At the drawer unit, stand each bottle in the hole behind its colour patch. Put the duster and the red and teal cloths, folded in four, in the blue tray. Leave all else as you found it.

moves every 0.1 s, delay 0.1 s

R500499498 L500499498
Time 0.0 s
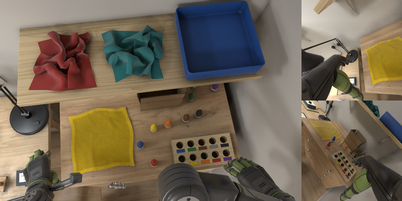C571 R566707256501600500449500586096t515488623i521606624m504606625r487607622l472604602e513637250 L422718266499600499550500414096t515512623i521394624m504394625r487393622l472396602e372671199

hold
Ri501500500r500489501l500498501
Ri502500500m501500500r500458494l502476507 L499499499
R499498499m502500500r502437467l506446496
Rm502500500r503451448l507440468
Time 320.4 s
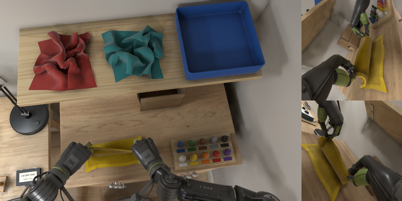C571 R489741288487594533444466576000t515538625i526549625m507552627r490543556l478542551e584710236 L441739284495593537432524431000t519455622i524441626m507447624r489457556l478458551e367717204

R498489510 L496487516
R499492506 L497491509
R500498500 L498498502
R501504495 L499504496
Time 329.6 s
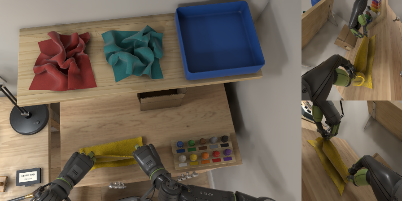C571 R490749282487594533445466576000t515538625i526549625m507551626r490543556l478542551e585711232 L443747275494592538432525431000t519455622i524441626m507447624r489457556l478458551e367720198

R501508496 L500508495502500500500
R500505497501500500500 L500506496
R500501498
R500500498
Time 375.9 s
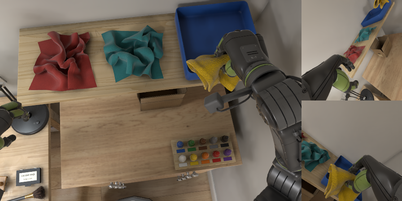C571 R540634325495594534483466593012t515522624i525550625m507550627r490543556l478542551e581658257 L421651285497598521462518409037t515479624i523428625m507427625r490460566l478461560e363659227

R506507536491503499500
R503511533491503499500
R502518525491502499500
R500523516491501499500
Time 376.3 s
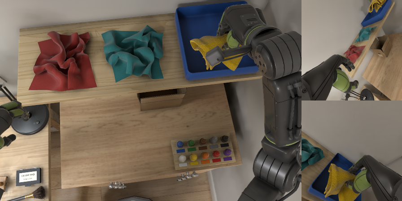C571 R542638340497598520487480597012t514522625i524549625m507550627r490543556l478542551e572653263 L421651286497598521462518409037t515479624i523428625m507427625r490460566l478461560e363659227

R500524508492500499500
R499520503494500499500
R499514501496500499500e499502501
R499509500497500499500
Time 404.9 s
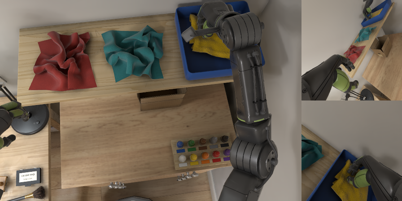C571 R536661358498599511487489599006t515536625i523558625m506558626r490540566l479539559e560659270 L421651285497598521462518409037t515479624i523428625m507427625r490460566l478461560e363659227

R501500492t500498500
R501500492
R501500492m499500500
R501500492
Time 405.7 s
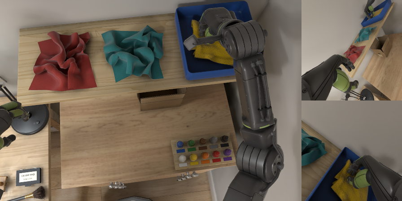C571 R537661353498599511487489599006t515536624i523558625m506557625r490540566l479539559e565661268 L421651285497598521462518409037t515479624i523428625m507427625r490460566l478461560e363659227

hold
hold
R499495498
R499489498
R499482498
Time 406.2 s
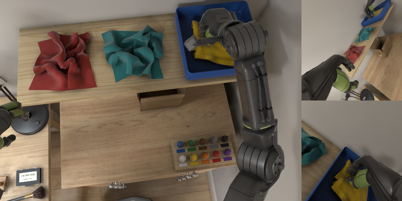C571 R538661353498599511487489599007t515536624i523558625m506557625r490540566l479539559e565661268 L421651285497598521462518409037t515479624i523428625m507427625r490460566l478461560e363659227

R499475498t500501500m500500499
R496470494502499500500
R493468489503497500500m501500500
R493472486504497500500m500500501
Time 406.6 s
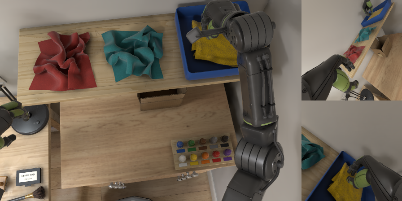C571 R537652352498599511487489598007t515536624i523558625m506557625r490540566l479539559e562655269 L421651285497598521462518409037t515479624i523428625m507427625r490460566l478461560e363659227

R492478486504497500500
R494485489503498500500
R496490492502498500500
R498495496
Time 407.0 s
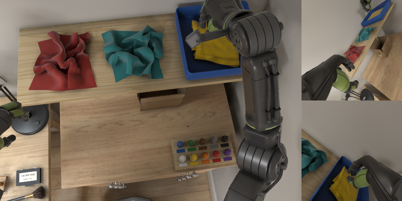C571 R534642348498599516483484597006t515536624i523558625m506557626r490540566l479539559e562652268 L421651285497598521462518409037t515479624i523428625m507427625r490460566l478461560e363659227

hold
hold
hold
R495499496500499500500t500494500i500506500m500506500 L500499500500501500500
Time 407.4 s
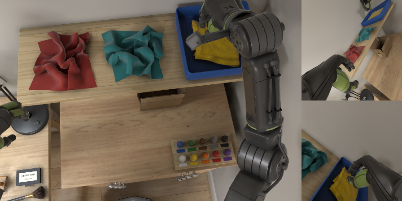C571 R534641347498599517482483597006t515536624i523558625m506557626r490540566l479539559e562652268 L421651285497598521462518409037t515479624i523428625m507427625r490460566l478461560e363659227

R490499494500497499500t500488500i500512500m500512500 L500499502500503500500t501493499i500504499m500503499r500500499l500500499
R483499492501494498500 L499499505499504501500t500497500i500503500m500503500r500499500l501500500
R476499491501492498500 L498499508499505501500t501491498i500505499m500505499r500500499l501500499
R469499488500489498500 L499499510499507501500t500502500i500499500m500499500r500500501l500500501
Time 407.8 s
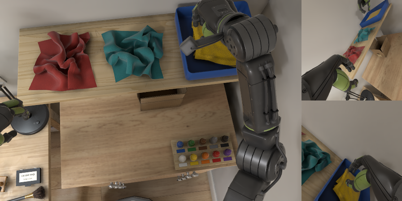C571 R529641345498598518475482595028t515525624i523569625m506568626r490540566l479539559e562653269 L421651287497598520458517411030t515475624i523431625m507430625r490459566l479461559e364659228

R464499486500487498500 L500499512498509501500t500493499i500503499m500503499r500500499l500500499
R461500485500487498500 L500499514498510501500t499503501i500498501m500499501r500500501l500500501
R460500485500486498500e487499505 L499499514499510501500t500496500i500502500m500503500r500500499l500500499
R460499484500486498500e486497505 L499499514498510501500t500504501i500499501m500499501r500500501l500500501
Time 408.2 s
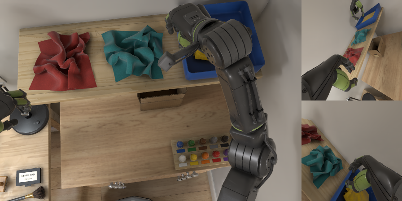C571 R513642340498598517458484589030t515524624i523570625m506569626r490540566l479539559e557654271 L421651293498599517446513417026t515472624i524431625m507431625r490460566l479461559e366659230

R460499484501486498500 L499498514498510501500
R460500484501486497500 L500498514499510501500
R460500485500486497500 L500499514499510501500
R460500485500486498500 L500499514498510501500
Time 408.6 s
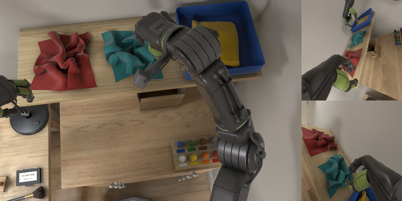C571 R496642334498598518439485578030t515524624i523570625m506569626r490540566l479539559e551653273 L421651300499599514433510426029t515475624i524431626m507431625r490460566l478461560e370658234

R459502485500486498500 L500499514498510502500
R460505486498487498500 L500499514499510502500
R461508487496487498500 L501499514499510501500
R461511489495488498500 L501499514498510501500
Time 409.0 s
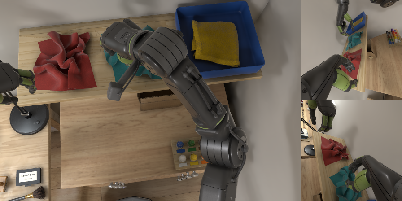C571 R478644328498599515424489564030t515524624i523570625m506569626r490540566l479539559e541653275 L421651307499599511423507437029t515475624i524431626m507431625r490460566l478461560e376655238

R462512490495489498500 L501500515498510502500
R464512491495490498500 L501504516497507501500
R467513491495490499500 L502507516496504500500
R476514493495494499500 L503509514495502500500
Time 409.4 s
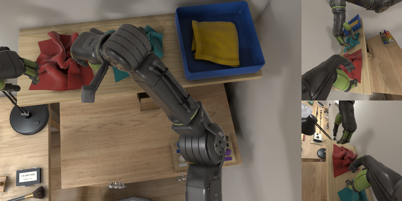C571 R462650324500600507414496551030t515524624i523570625m506569626r490540566l479539559e529652276 L421652314499600506415503447029t515475624i524431626m507431625r490460566l478461560e385650243

R485514496495498500500 L504509511495501500500
R491512498497499500500 L503508508497500500500
R496508498498500500500 L502504504499500500500
R498503498 L501501501
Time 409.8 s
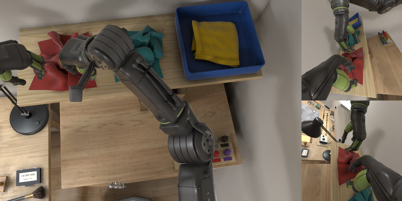C571 R455656323500600501412500547030t515524624i523570625m506569626r490540566l479539559e523654276 L422656319500600500415500448029t515475624i524431626m507431625r490460566l478461560e394646245

L501500498
R500499498
hold
hold
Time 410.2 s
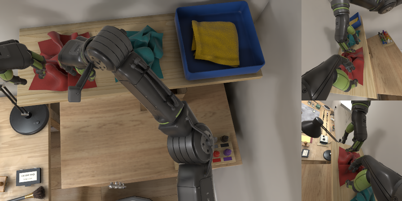C571 R455656322500600500412500548030t515524624i523570625m506569626r490540566l479539559e523655276 L422656319500600500415500448029t515475624i524431626m507431625r490460566l478461560e394646246

hold
hold
R502499499
L501499497
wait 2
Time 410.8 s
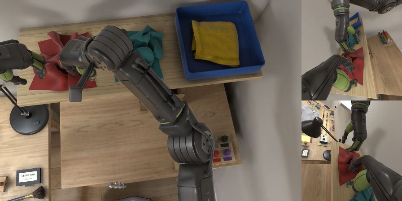C571 R455656323500600500412500548030t515524624i523570625m506569626r490540566l479539559e523655276 L422656319500600501415500448029t515475624i524431626m507431625r490460566l478461560e394646246

hold
R501501499500501500500 L500501498499499500500
R501502499500503500500 L500503498
R502504499500506500500 L500506498500498500500
R502506499500508500500e505503501 L500509498500497500500
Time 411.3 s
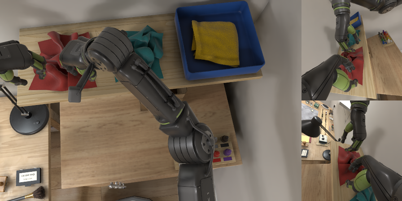C571 R455657323500600500414500551030t515524624i523570625m506569626r490540566l479539559e523655276 L422657319500600500415500447029t515475624i524431626m507431625r490460566l478461560e394647246

R502508500500510500500 L500511498500497500500
R502509500500511501500 L500512498500497500500
R501510499500509501500 L500511498
R501510499500506500500 L500509499
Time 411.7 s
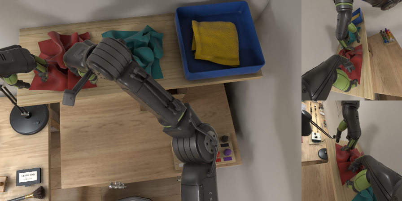C571 R456661323500600500422500563030t515524624i523570625m506569626r490540566l479539559e526658277 L422663319500600499418499443029t515475624i524431626m507431625r490460566l478461560e390652245

R501510499 L500506499
R501508498500501500500 L501504498
hold
hold
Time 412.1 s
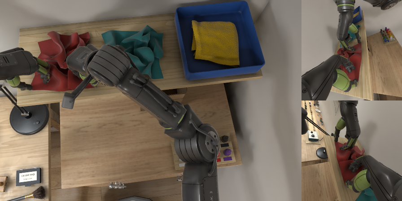C571 R456665323500600500425500566030t515524624i523570625m506569626r490540566l479539559e528661277 L422665319500600499418500443029t515475624i524431626m507431625r490460566l478461560e389655245

R500499499
L500499498
hold
R501500498 L500500498
R501502498 L501502498
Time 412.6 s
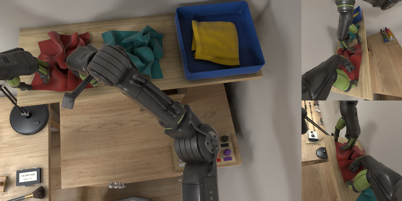C571 R456665323500600500425500566030t515524624i523570625m506569626r490540566l479539559e527661277 L421665319500600499418500443029t515475624i524431626m507431625r490460566l478461560e389655245

R501503499 L501503498
R501503499 L500503499t500501500
L500503499t500501500
R500504500
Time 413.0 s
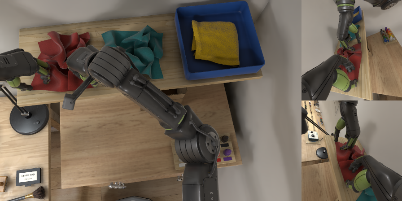C571 R456666323500600501425499566029t515525624i523570625m506569625r490540566l479539559e528662277 L422666319500600500418500443029t515475624i524431626m507431625r490460566l478461560e388656245

L500504499i500499500
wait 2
R501503499
Lt500502501
Li501500500
Lt501502501
Rt501498500
R500503500t501504500i500496500m500495499 Lt500496500i500505500m500505500
Rm500495500 L500503499t500495500
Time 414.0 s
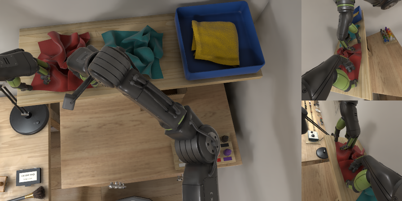C571 R456666323500600500425500566029t515525624i523569625m506569625r490540566l479539559e528662277 L422666319500600500418500443029t515475624i524431625m507431625r490460566l478461560e389656245

Rt500504500i500496500m500495500 Li499506500m500506500
Rt500504500i500496500m500496500 Lt501495500i500506500m500506500
Rt500504500i500496500m500495500 Lt501495500i500506500m500506500
Rt500504500i500496500m500495500 L501504500t500495500i500506500m500506500
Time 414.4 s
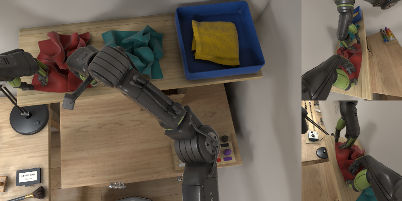C571 R456666323500600500425500566020t515528624i523564625m506562625r490540566l479539559e527662277 L421666319500600500418500443016t515470625i524439626m507439626r490460566l478461560e389656245

Rt500505500i500496500m500495500 Lt500495500i500506500m500506500
Ri500496500m500495500 Lt500494500i500506500m500506500
Rt500505500i500495500m500495500 L500503500t501494500i500507500m500506500
R500504500t500505500i500495500m500495500 Lt501493499i500507499m500506499
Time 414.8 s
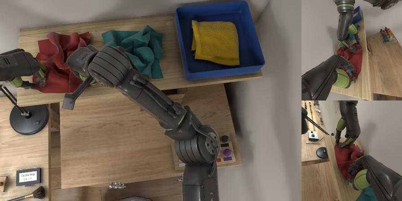C571 R456666323500600500425500566010t515532624i523559625m506556625r490540566l479539559e527662277 L422666319500600500418500443004t514465625i524446626m507446626r490460566l478461560e389656245

Rt500505500i500495500m500495500 Lt501493499i499507498m500507499
Rt501506500i500495500m500495500 Lt501494500
R500503500t501506500i500495500m500495500 L500503499t500494500
Ri500495500m500495500 L500504499t501493500
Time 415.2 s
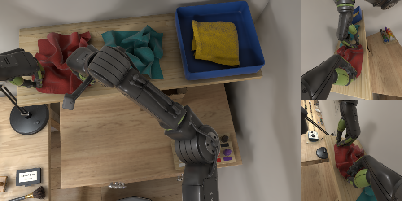C571 R456666323500600500425500566001t514535625i524552626m506551626r490540566l479539559e527662277 L422666319500600500418500443000t514460625i524452625m507452626r490460566l478461560e389656245

Rt501504499i500496499m500498499 Lt501494499i499500500m499502499
Rt502517495i498493498m499493496r500500499l500500499 Lt502486494i498505498m498507496r500500498l501499498
R501504499t503528489i497490496m498487493r500500497l500500497 L500504499t503473489i496513495m498513493r500500497l501500497
Rt505536484i496486494m498483491l501500497 Lt504466484i495516493m498516490r500500497l501500497
